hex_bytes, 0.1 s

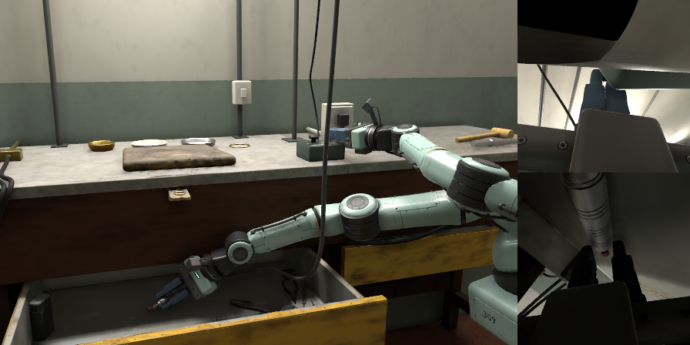R -229 570 1070, -82 57 -7, 55 72 -43, 21. L 211 200 1329, -68 4 74, -73 10 -68, 5. Camera 599, 0 23 97, 100 0 0

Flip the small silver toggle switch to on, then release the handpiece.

800800800800800800CB37F67F18197EA8B7849FFF
